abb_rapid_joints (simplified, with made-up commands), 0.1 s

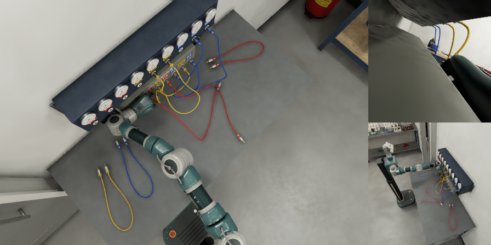R joints 95 13 -130 37 -124 102 -54, 715 -358 175, 13 -62 -77, -21 -78 59, 8, tips 10 34 124, 24 55 127, 7 59 127, -10 43 56, -22 42 51. Torso joints 681. Base. Camera 328 -200 1322, 16 -15 -97, -69 -72 0
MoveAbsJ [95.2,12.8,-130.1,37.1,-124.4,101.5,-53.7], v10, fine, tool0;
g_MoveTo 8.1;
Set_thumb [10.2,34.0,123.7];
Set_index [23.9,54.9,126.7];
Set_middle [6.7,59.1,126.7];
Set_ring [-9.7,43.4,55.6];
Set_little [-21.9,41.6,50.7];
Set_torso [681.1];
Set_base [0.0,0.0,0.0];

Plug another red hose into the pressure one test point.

MoveAbsJ [93.3,12.3,-126.5,34.4,-127.9,101.1,-55.5], v150, fine, tool0;
g_MoveTo 0.0;
Set_thumb [20.1,74.0,102.1];
Set_index [17.6,29.8,115.1];
Set_middle [4.7,35.1,113.7];
Set_ring [-9.8,43.7,55.5];
Set_little [-21.5,41.6,50.7];
Set_base [0.1,0.0,0.0];
